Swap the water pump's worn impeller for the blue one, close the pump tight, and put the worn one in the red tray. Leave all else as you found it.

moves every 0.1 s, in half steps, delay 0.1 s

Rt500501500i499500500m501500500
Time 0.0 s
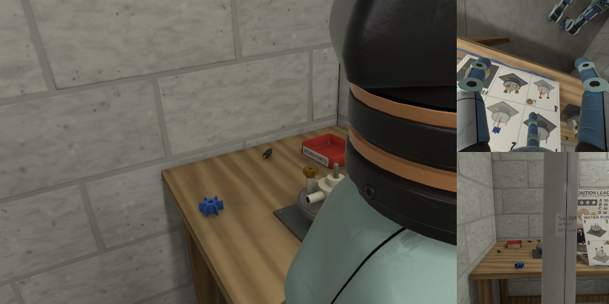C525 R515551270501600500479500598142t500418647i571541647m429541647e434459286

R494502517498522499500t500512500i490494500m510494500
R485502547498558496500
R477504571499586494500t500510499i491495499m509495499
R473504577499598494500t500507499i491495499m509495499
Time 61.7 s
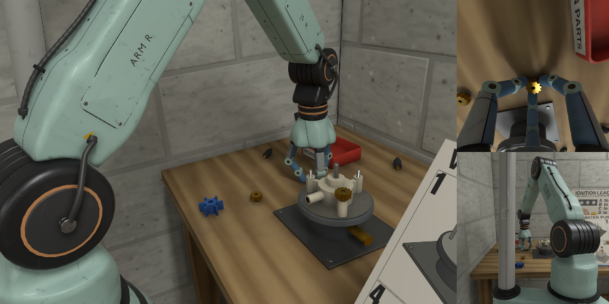C525 R538602423500600501592500462024t500481645i518510646m483509647e494481375

Rt500494501m494504500
Ri503502500m496503500
Rm499501500
R500498500
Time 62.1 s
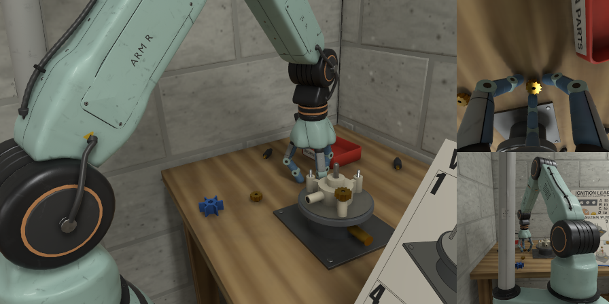C525 R538602423500600500592500462038t500474646i523513646m476513646e495481375

R500492500
R500466500500502500500
R500436496500506500500
R501412479502526501500
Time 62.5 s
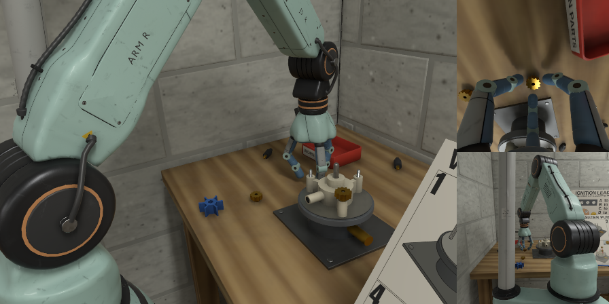C525 R538595423501600501592500460038t500473646i524514646m477513646e492478372

R500400462504550500500
R501402446506572501500
R501410434505588503500
R504430427506600506500
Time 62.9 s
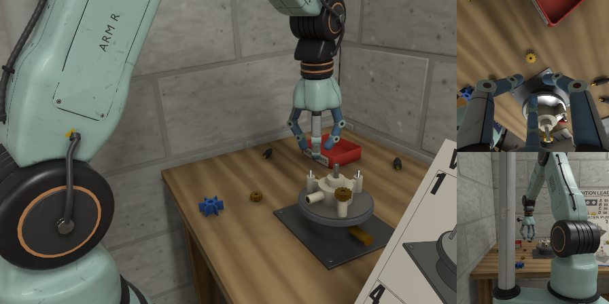C525 R538576414501600505568503427038t500473646i524514646m477513646e485470362

R503454424507604507500
R502470421508606510500
R502478421508606510500
R502486421507606511500
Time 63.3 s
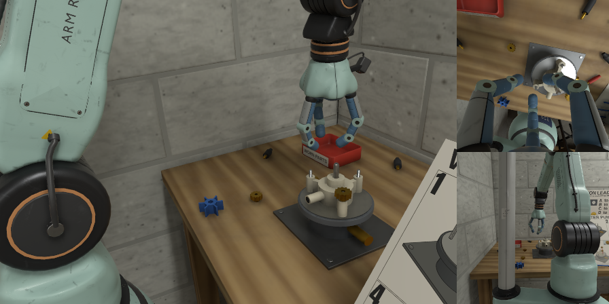C525 R539566397501599511496511401038t500473646i524514646m477513646e477462349

R504492422508606514500
R504496422507606516500
R503496424507602516500
R502496437506586513500
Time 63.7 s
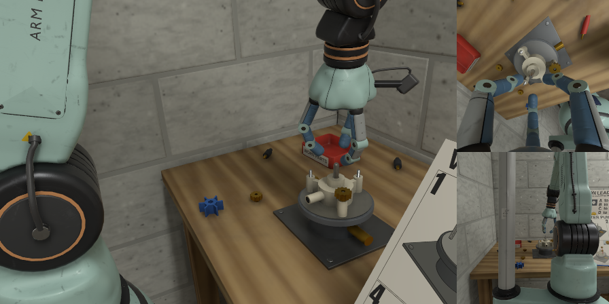C525 R540565379501598518419511442038t500473646i524514646m477513646e469459341

R499498452504564512500
R500500474500536507500
hold
hold
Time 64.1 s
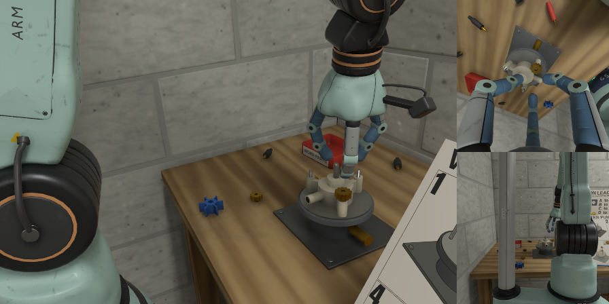C525 R540564372501598519405507470038t500473646i524514646m477513646e467458339

R500500500500498500500
hold
hold
hold
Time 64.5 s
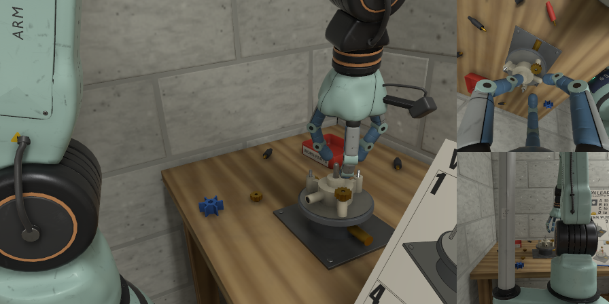C525 R540564372501598519405507469038t500473646i524514646m477513646e467458339

R502522501500474496500
R503546499499452490500
R503558499500462493500
R500554500500482496500
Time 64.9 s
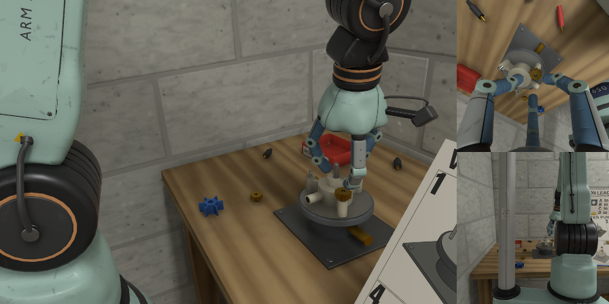C525 R540571372501598519414511450038t500473646i524514646m477513646e470459340

R500542500
R498530499
R500516500500500500500
hold
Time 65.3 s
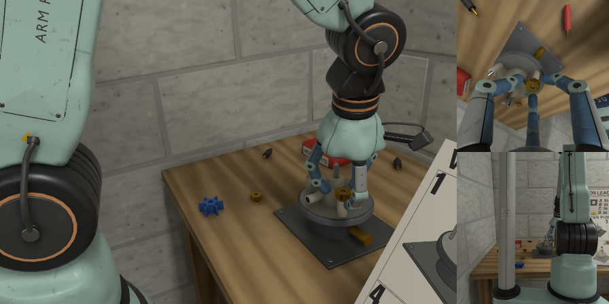C525 R540579372501598519417512446038t500473646i524514646m477513646e475461341

hold
hold
R498500499500498500500t500511500i490494500m510495500
R500500500500496500500t500505499i494497498m506496498
R500500500498496499500t500503500i497498500m503498500
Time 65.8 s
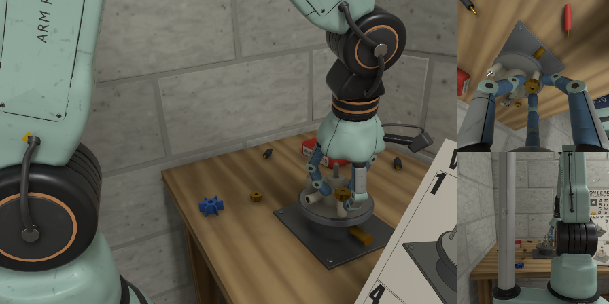C525 R540579372501598519417512445028t500479647i520511647m481511647e476461341

R500500500499496497500i496498500m504498500
R500500500501496498500t500499501i498499501m503499501
R500500500501488498500t500499500i496498500m504498500
R500500500499450490500t500508497i492495495m508495495
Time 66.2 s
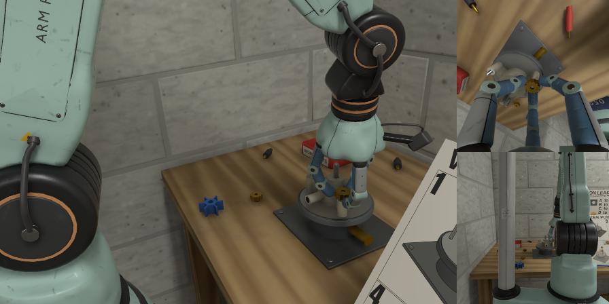C525 R540579372501598519419513442024t500478647i517510647m483510647e476461341

R500500500499412483500t500516493i482490489m518490489
R500500500498394480500t500521489i475485482m526486482
R500500500499388478500i476485484m525487484
R500500500499388478500i477485484m524488484
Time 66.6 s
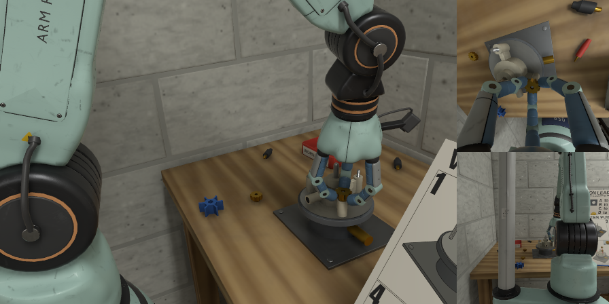C525 R540579372501598519483519403020t500481646i515510645m485507645e476461341

R500498500499388478500t500519490m524488485
R500498500501390479500
R500498500501388479500
R500500500499388478500
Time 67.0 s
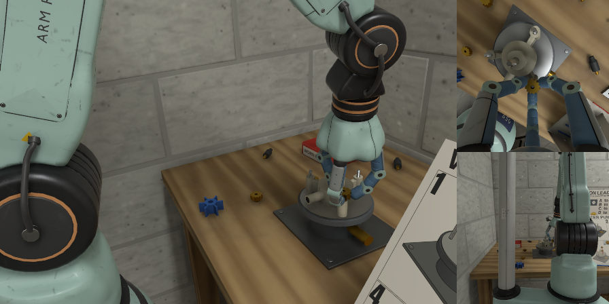C525 R540579372501598519562515423019t500481646i515510646m485507645e476461341

R500500500499388478500
R500500500499390478500m523489486
R499500502501390479500
R499500502502388478500i475485482m522488486
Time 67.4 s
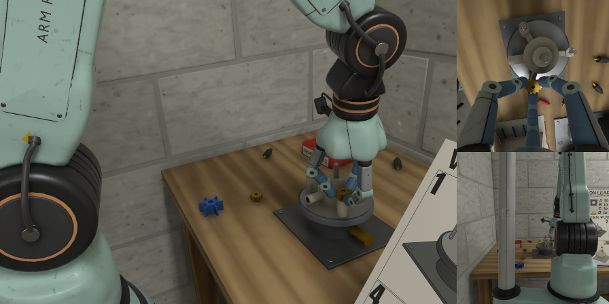C525 R540579372501598519600500495019t500483645i516510646m486509645e476461341

R500500500502390478500
R500500500499388478500
R499500502499390478500
R499500502499390478500
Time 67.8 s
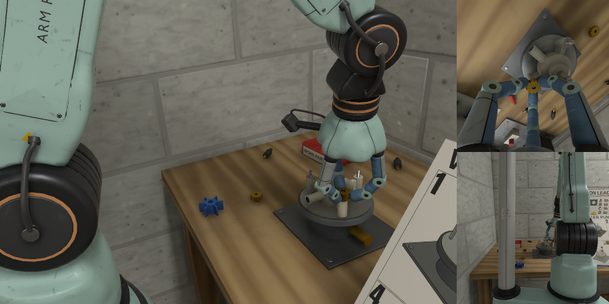C525 R540579372501598519577488563019t500483644i515511646m485509645e476461341

R500500500501390479500
R500500500501388479500t500516492i475483481m524487484
R500500500502388478500
R499498502500388477500
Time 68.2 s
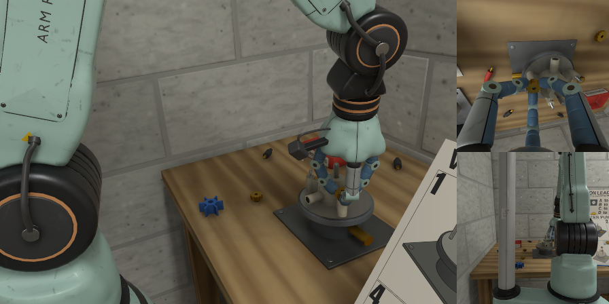C525 R540579372501598519493481598019t500484644i514511646m485509646e476461341

R499498502499388478500
R500500500499390478500t500515493i477482483m526487483
R500500500501390479500
R498498499501388479500
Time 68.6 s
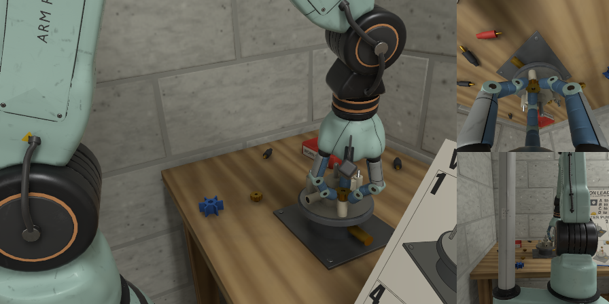C525 R540579372501598519428488568019t500483644i514511645m484508646e476461341

R498500499501396479500m527488482
R500500500501436487500
R500500500500476496500t500517492i479483485m528489482
hold
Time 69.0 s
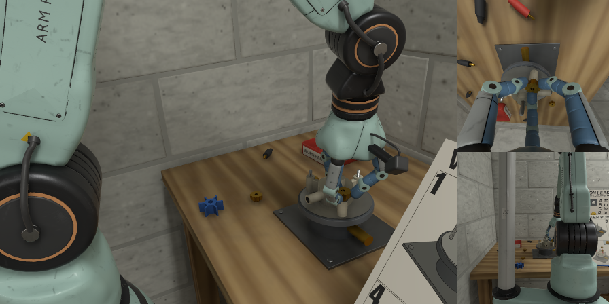C525 R540579372501598519401498515019t500482645i513511644m483508646e476461341

hold
R500498500t500509496i489491494m515494492
R500494500502508501500t500500499i499500500m500499500
R499488497502546508500t500498500i502501500m498501500
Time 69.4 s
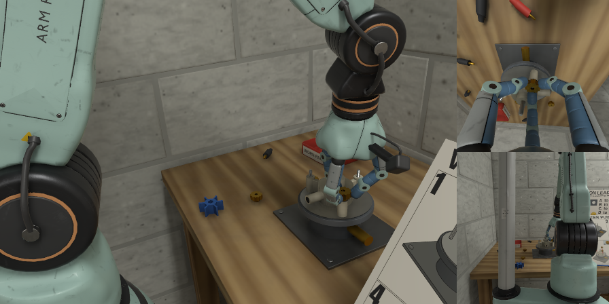C525 R540579372501598519401498515020t500482645i514511645m483508647e476461341

R499482497501586517500t500497500i502501500m497502500
R498484499502604520500
R500494500501608522500i502501500m497502500
R500500500501610522500t500498501i503501501
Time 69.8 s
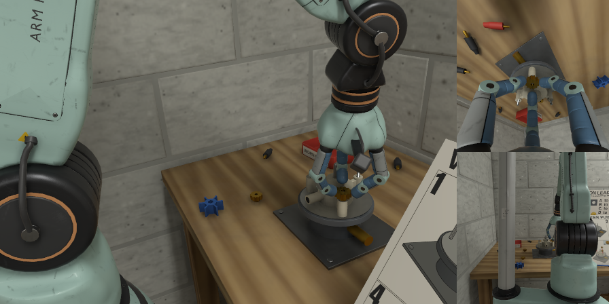C525 R540576372501598519438486577027t500479645i516512645m480510647e474460341

R500502500501608522500t500498501i504500501m499502500
R500500500501608522500t500498501
R500500500501608522500i503500501
R500500500501608522500
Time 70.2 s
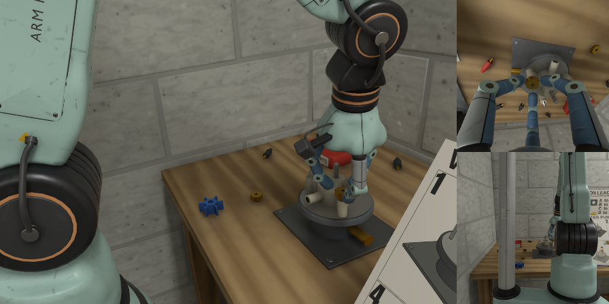C525 R540576372501598519506481598031t500477646i519512646m479512647e474460341

R500500500501608522500t500499500
R500500500501610522500
R500500500500608519500
R500500500499608521500
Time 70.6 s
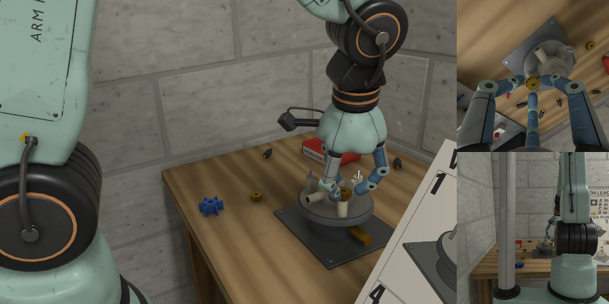C525 R540576372501598519577487562033t500476646i521512647m479512647e474460341

R500500500501608522500
R502500501502610520500
R500500500502608520500
R500500500501608522500
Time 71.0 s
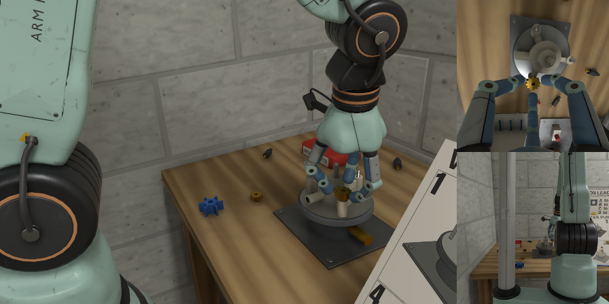C525 R540576372501598519597503477033t500476646i521512647m479512647e474460341

R500500500501610522500
R500500500502608520500
R500500500502610520500
R500500500501610522500
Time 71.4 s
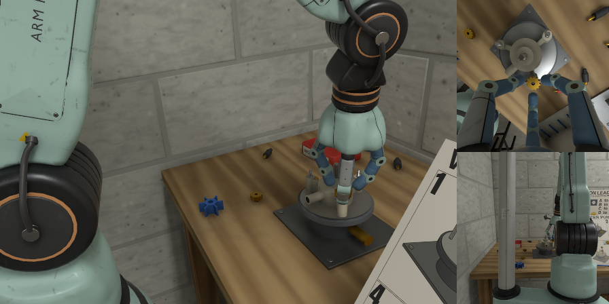C525 R540576372501598519548517414033t500476646i521512647m479512647e474460341

R500500500501608522500
R500504500501608522500
R499508502501610522500
R501512503499608521500
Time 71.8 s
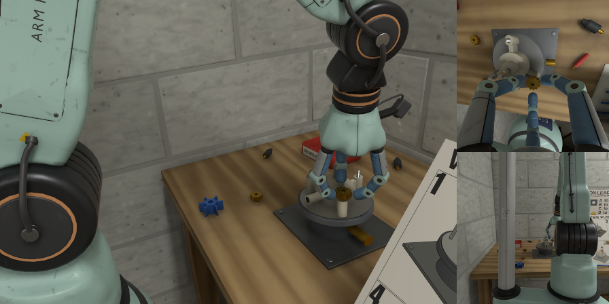C525 R540577372501598520477519405033t500476646i521512647m479512647e474460341

R501514503500600519500
R501510503500562512500
R500504500500524504500
hold
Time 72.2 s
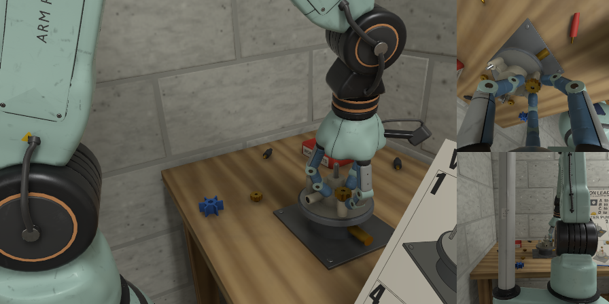C525 R540579372501598519427514434033t500476646i521512647m479512647e476461341

hold
R499500502500496500500t500505500i496497500m505497500
R499502502501494498500
Rt500505500i495497500m505497500
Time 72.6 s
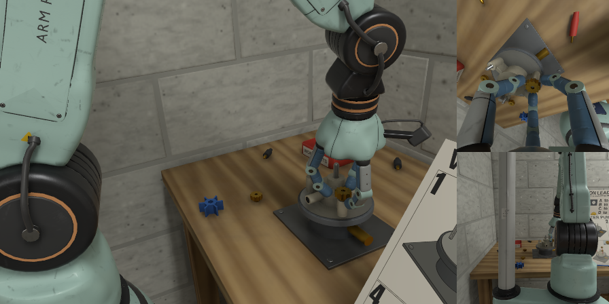C525 R540579372501598519427514433026t500479647i519511647m482510647e476461341

R500500500499488497500t500505500i499500500m504498500
R500500500499452490500t500505498i492495496m508495496
R500500500499414483500t500511494i485491491m515492491
R500500500498396480500t500515492i480487487m520489487
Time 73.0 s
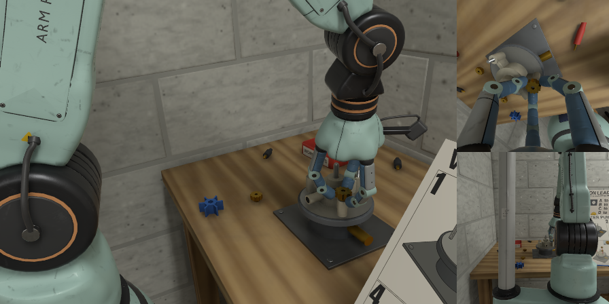C525 R540579372501598519447517417022t500481647i517511647m484508647e476461341

R500500500498394480500t500517491i479486486m522489486
R500498500501392479500t500518490i477485485m523488485
R500498500501390479500t500519489i476484484m524487484
R500498500499390478500
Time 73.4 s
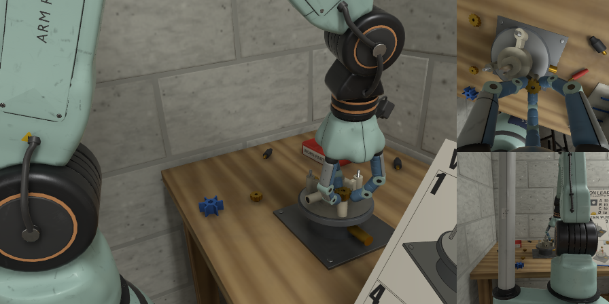C525 R540579372501598519525518405020t500482646i516510646m486508645e476461341

R501498503499392478500m523488485
R501498503501392479500
R501498503501392479500
R501498503499392478500
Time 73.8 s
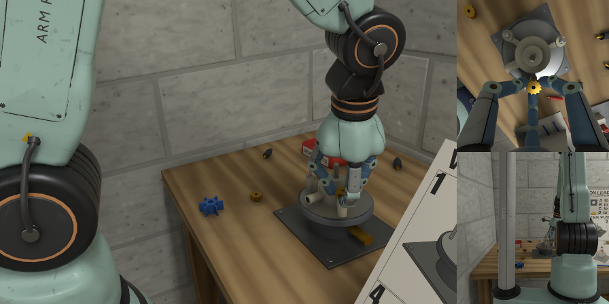C525 R540579372501598519588508453019t500483645i516510646m485508645e476461341

R499498502499390478500
R499498502501392479500
R501498503501392479500t500517491i476483482m525488484
R501498503501392479500
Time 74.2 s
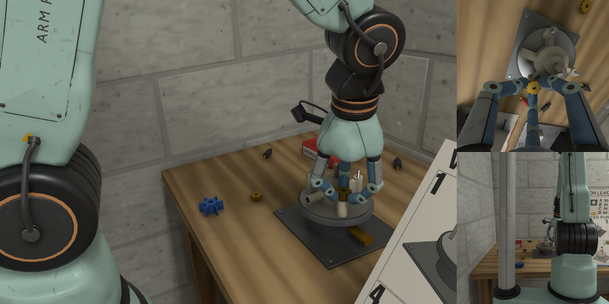C525 R540579372501598519591491542019t500484645i516510646m485508645e476461341

R499500502501392479500
R498500503501392479500
R498498503499392478500
R498498503499392478500
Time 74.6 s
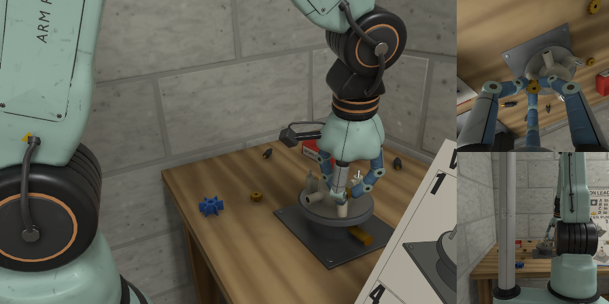C525 R540579372501598519540482590019t500484644i516510646m484509646e476461341

R498500503501392479500
R498500503501392479500
R498500503501392479500
R496500502501392479500t500516492m527487483
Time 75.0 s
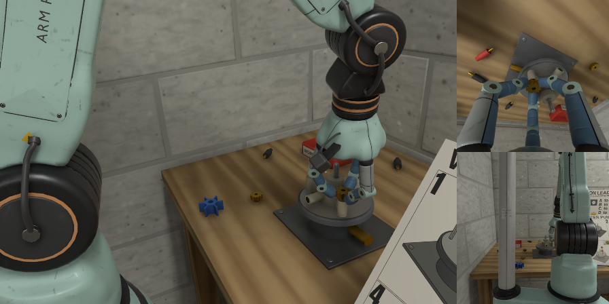C525 R540579372501598519460483590019t500483645i515510646m484509646e476461341

R497500501501392479500
R497500501501392479500i478484484m527488482
R497500501500398481500
R497500501500438488500
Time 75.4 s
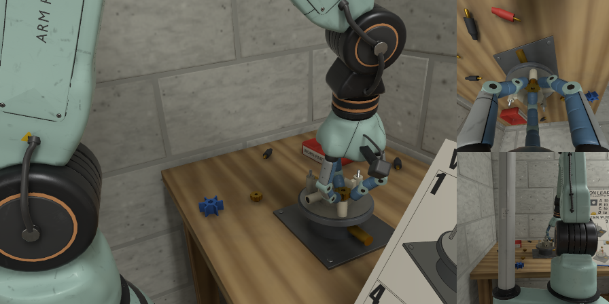C525 R540579372501598519406495533019t500483645i515509645m484508647e476461341

R499500502500476496500
Rt500518491i479485486
Rt500516492i481487489m524490485
Rt500510496i488492494m516494492
R498498499t500503499i496497499m506498498
R498496499502508501500t500499500i501500500m499500500
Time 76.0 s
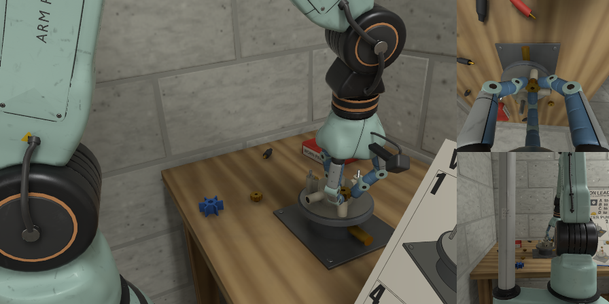C525 R540579372501598519401498514020t500482646i515509645m484509647e475461341

R498488499502546508500t500497500i502501500m498501500
R499482497501586517500i502502499m497502499
R499486497501604522500t500499499
R500496500501608522500i501501500m497502500
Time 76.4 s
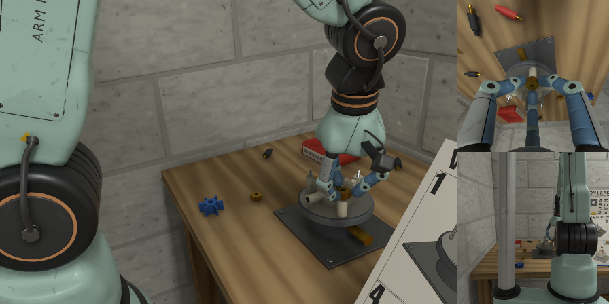C525 R539576372501598520417490554026t500478646i517510645m482510646e474460341

R502500501499608521500t500498500i502501501
R502500501499608521500t500498501i502501502
R500500500501610522500i502501501m499501500
R500500500502610520500i502501501
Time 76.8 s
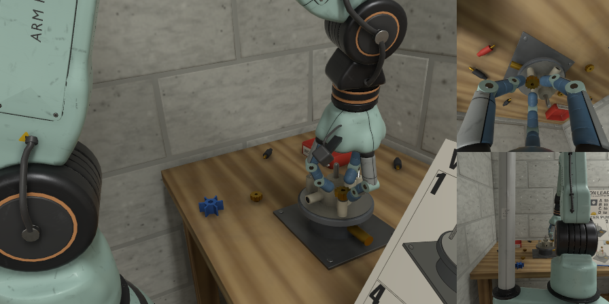C525 R540576372501598519484482597031t500477646i520511646m480511647e474460341

R500500500502610520500t500499500
R500500500501608522500
R500500500501608522500
R500500500501608522500
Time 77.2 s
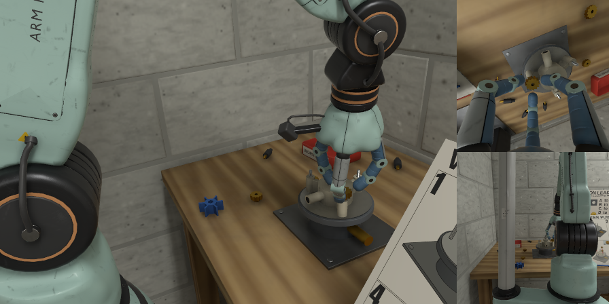C525 R540576372501598519554483582033t500476646i521512647m479512647e474460341

R500500500502608520500
R500500500502608520500
R500500500501610522500
R500500500501610522500
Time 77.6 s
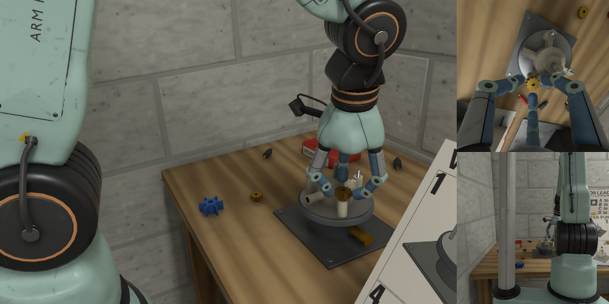C525 R540576372501598519598495517033t500475646i521512647m479512647e473460341

R500500500501608522500
R500500500502608520500
R500500500502610520500
R500500500501610522500
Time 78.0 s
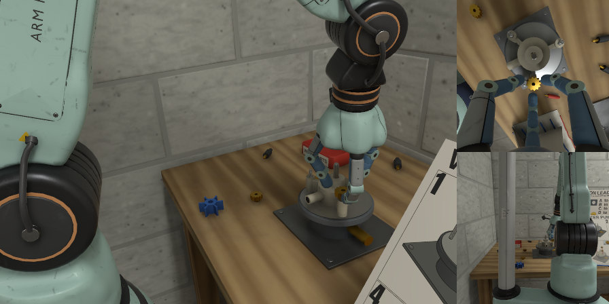C525 R540576372501598519572513432033t500475646i521512647m479512647e474460341

R500500500501608522500
R500500500501608522500
R500500500501608522500
R500500500499608521500
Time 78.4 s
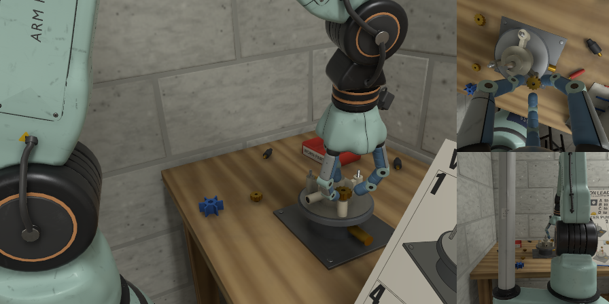C525 R540576372501598520508519402033t500475646i521512647m479512647e474460341

R499504502499608521500
R499508502501610522500
R501514503502610520500
R501514503500602519500
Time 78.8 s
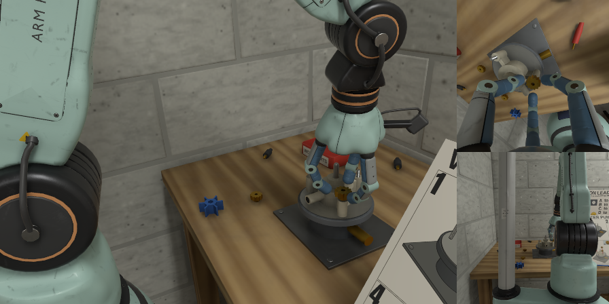C525 R539577372501598519432515428033t500475646i521512647m479512647e474460341

R501510503500564512500
R500504500500524504500
hold
hold
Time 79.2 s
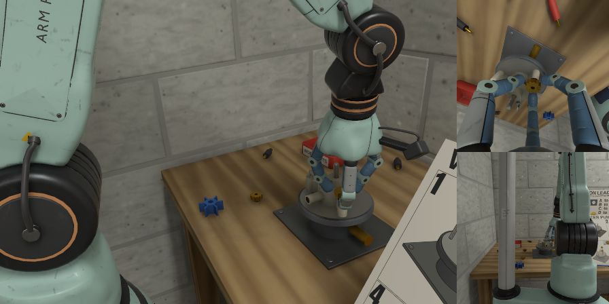C525 R540579373501598519405507469033t500475646i521512647m479512647e476461341

hold
hold
R499500502500498500500t500504500i496497500m504498500
R499500502500496500500
R500500500501494498500t500504500i496497500m504498500
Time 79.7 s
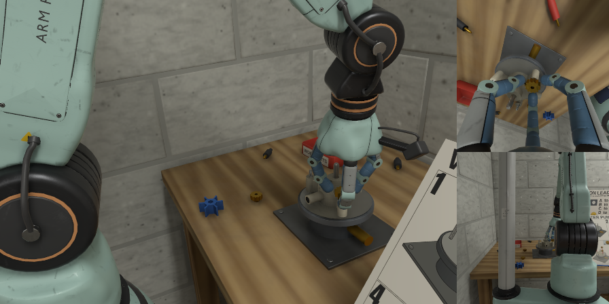C525 R539579373501598519405507469029t500477646i519511647m481511647e475461341

R500500500499488497500t500504500i499500500m504497500
R500500500499452490500t500505500m504498500
R502500501501414484500t500505498i492495496m507496497
R500500500500396481500t500509495i485490492m512494493
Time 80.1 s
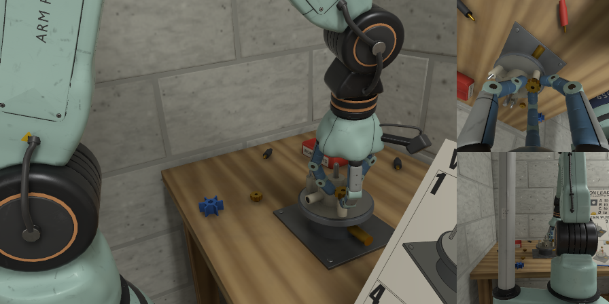C525 R540579373501598519423513438023t500481647i518511647m485509647e476461341

R500500500499392478500t500514493i479486488m517490489
R499500502499390478500t500515492i478486487m519489488
R501500503499392478500t500517491i477485485m521489486
R501498503499392478500t500519490i475483483m523488485
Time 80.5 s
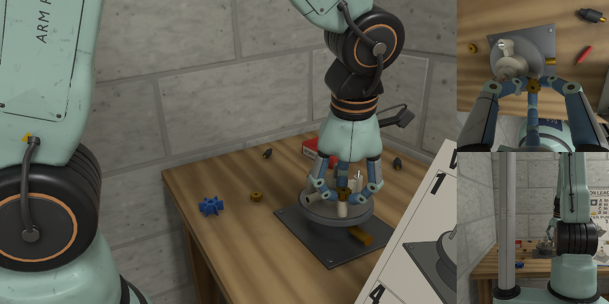C525 R539579372501598519484519403020t500482646i516510646m486508645e476461341

R501498503501392479500
R501498503501392479500
R501498503499392478500i475482482
R501498503499392478500
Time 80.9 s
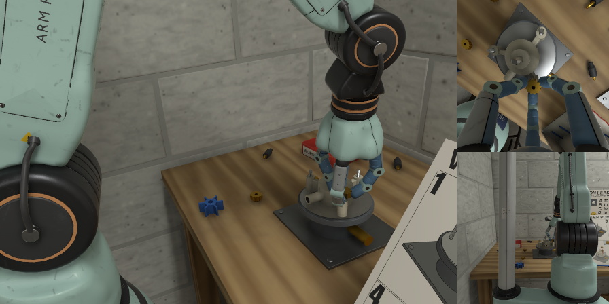C525 R540579372501598519569513429019t500483646i516510646m486508645e476461341

R501498503501390479500
R500500504501390479500
R500500504501390479500
R500500504501392479500
